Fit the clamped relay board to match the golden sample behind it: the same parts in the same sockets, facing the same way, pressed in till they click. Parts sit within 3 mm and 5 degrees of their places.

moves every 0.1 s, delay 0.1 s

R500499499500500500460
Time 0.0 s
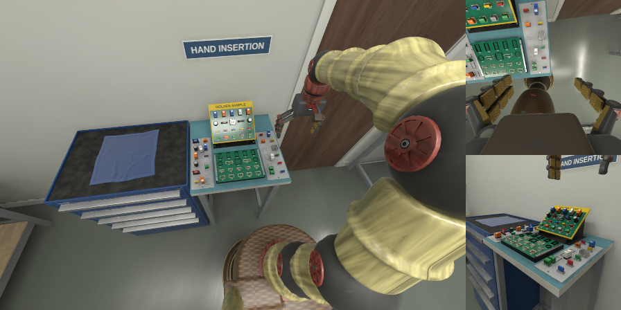C557 R558637367500600500600500509132e545530270

R498497496500500500460
R493493492500499500460
R486494485500498500500
R478501478500496500460
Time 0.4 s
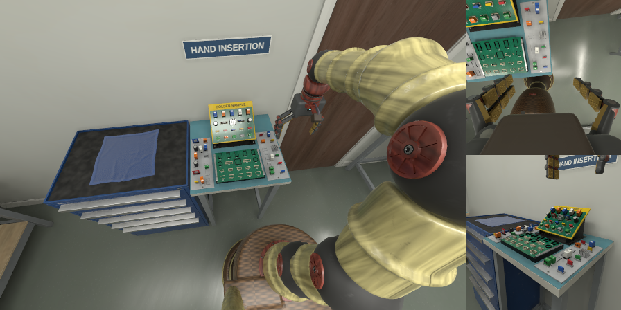C557 R555636365500600500599500510122e544529267

R477518477500496500460
R482536483500497501460
R490549490500498501460
R495553495500499501460
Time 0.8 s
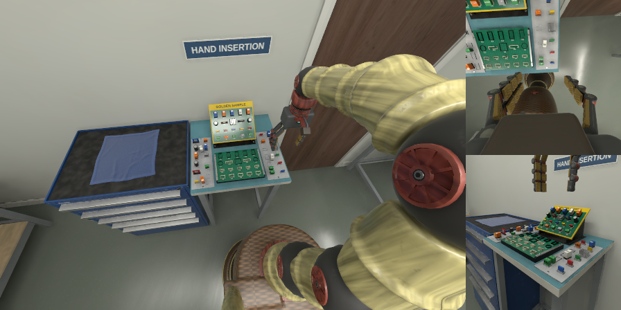C556 R548648359500600500599500515087e544530266

R498553496500500500460
R498553495500500500460
R499553496501500500464
R499553496
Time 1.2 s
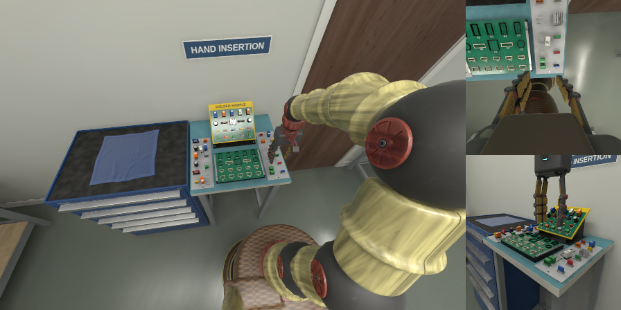C557 R546671357501600499599500515051e544534277

R500549498
R500543499
R501532499
R501521499
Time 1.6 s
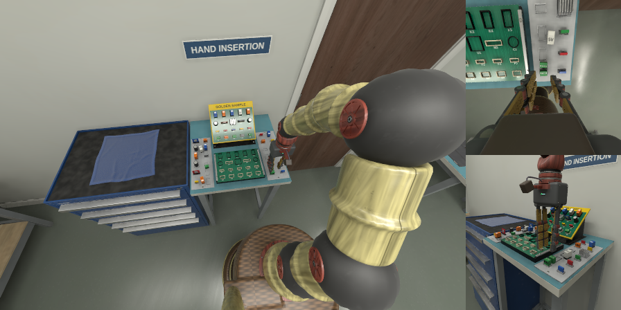C557 R546689356500600499599500515033e544539289

R501510498
R501503499
R501499499
hold
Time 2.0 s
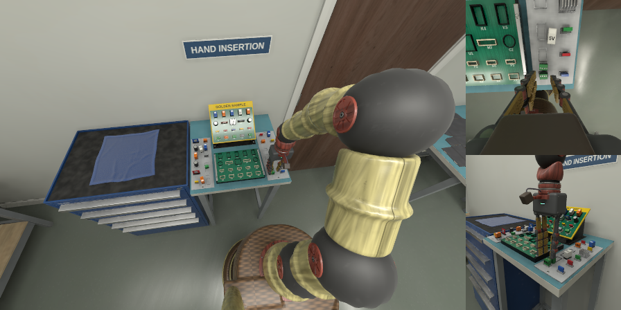C557 R546692356500600500599500515033e544540291

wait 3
R501498499
R501497498
hold
R501498499
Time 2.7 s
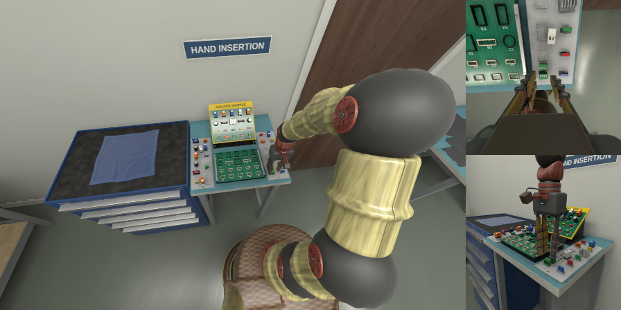C557 R546691356500600500599500515033e544540290

hold
hold
hold
hold
hold
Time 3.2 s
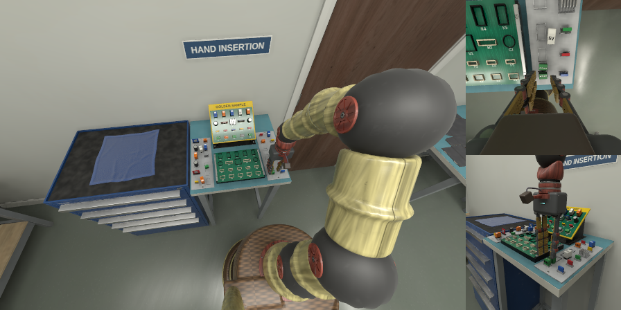C557 R546691356500600500599500515033e544540290

R500503499500500501500
R500508499
R500513499
R501514499500499500477
R501510499
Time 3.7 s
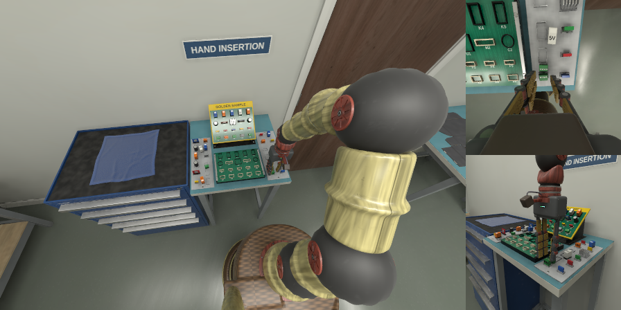C557 R546695356500600500599500515033e545542294

R501505499
hold
hold
hold
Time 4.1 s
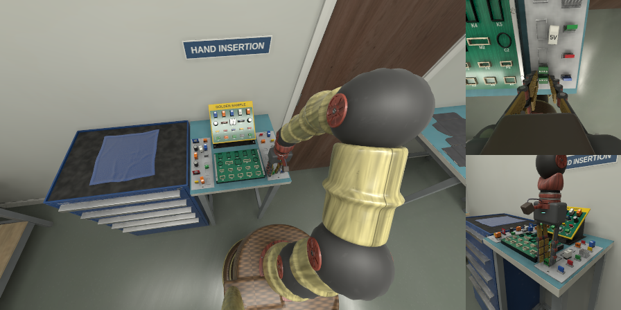C557 R546698356500600500599500516021e545543295

hold
hold
hold
R500492499
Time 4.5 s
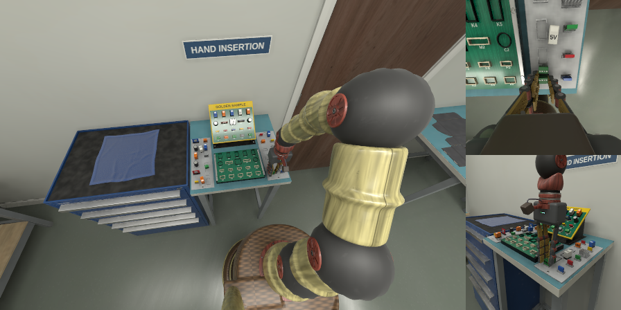C557 R546698356500600500599500516020e545543295

R499484498
R495473498
R489467497
R474472497
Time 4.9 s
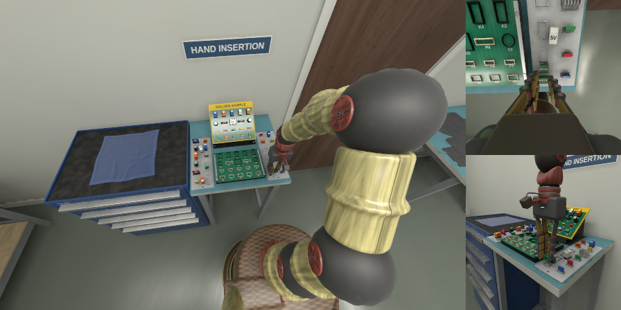C557 R545691355500600500599500516020e543539288

R462484496
R459499496
R466508497500501501500
R480512498
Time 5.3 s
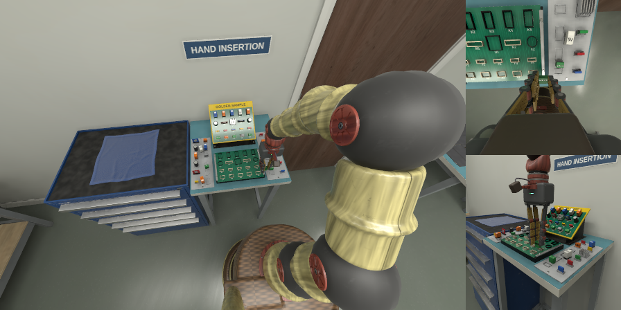C557 R531686355501600500599499516020e539538287

R493511498
R500506498
hold
R501499499500500500500
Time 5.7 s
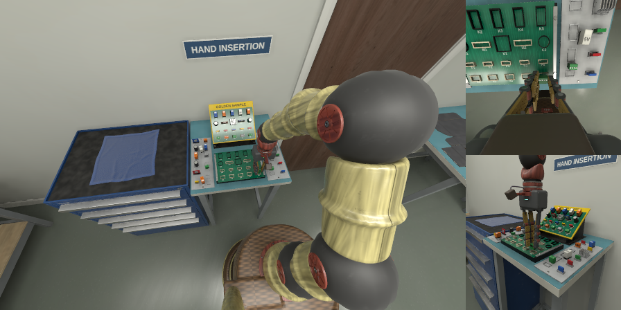C557 R527690354500600500599500515020e538539288

hold
hold
hold
hold
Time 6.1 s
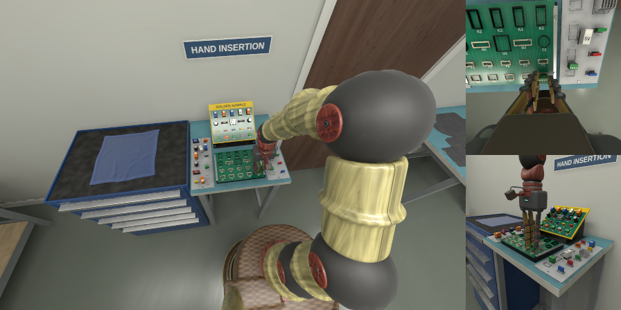C557 R527690354500600500599500515020e538539288

hold
R501501499502500500500
R502504499503500501500
R502507499503499501500
R502508499
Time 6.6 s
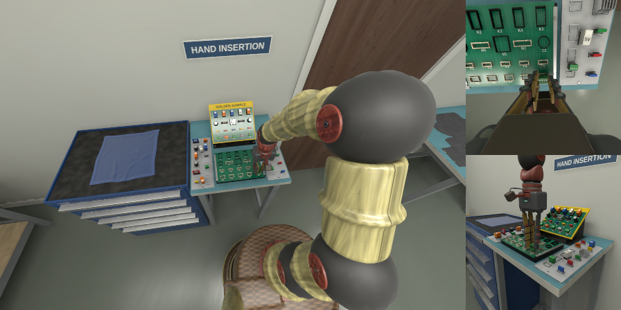C557 R528692354499600502599500515020e538540289

R501508498
R501506499
R501505499
hold
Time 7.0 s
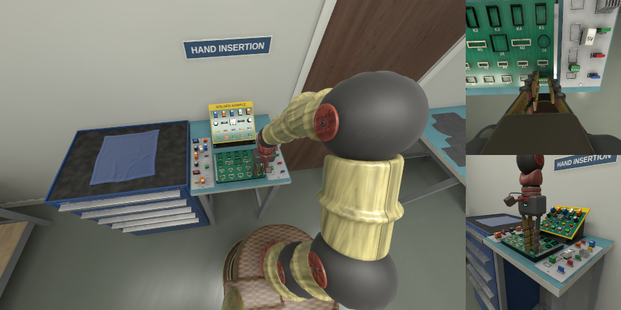C557 R528694354499600503599500516020e538541291

hold
R501502499500501500515
R501500499500501500508
hold
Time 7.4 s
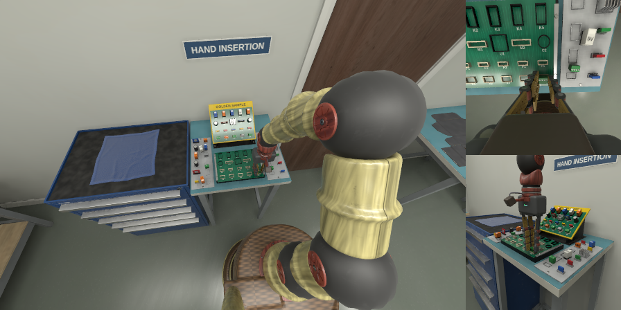C557 R527694355499600502599500515020e538541291

hold
R501499499
hold
R501498499501500500500
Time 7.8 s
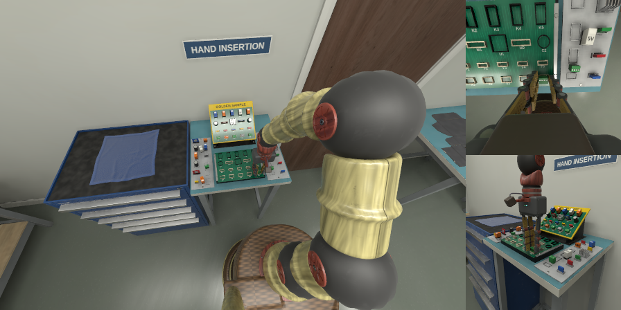C557 R528694354499600502599500515028e538540290

hold
hold
R501498499
hold
R501494499
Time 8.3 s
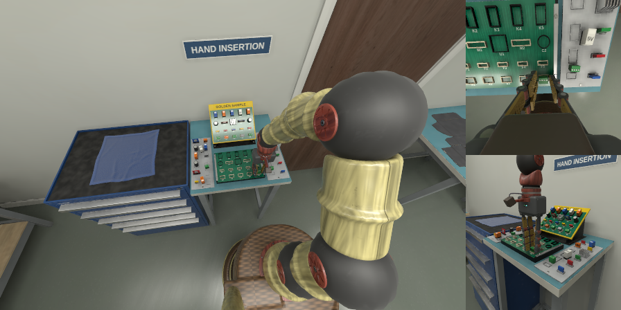C557 R528694354499600503599500515028e538540290

R501488499
R502478502500498500500
R504470508500495500500
R506471521500487500500
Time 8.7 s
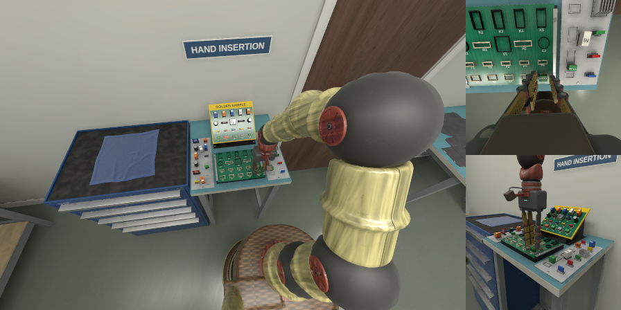C557 R528687355499600503598500518028e539538285

R509481536499475500500
R511492545499465500500
R512498547499460500500
R511499543500458499500
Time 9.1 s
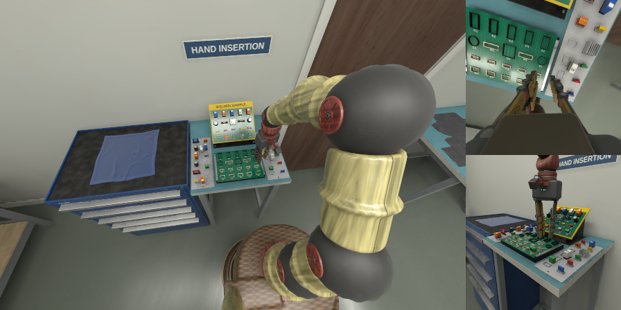C557 R531682372498600501582501557028e540541295

R510499539500458499500
R510498538501458499500
R510498539501458499500
R510500542501458499500
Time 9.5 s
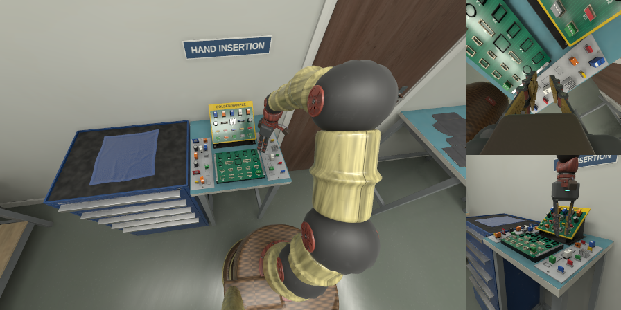C557 R535682388499600500536501593028e540546307

R511504545501459499500
R511511542501466500500
R509519533501477500500
R506521519501487500500
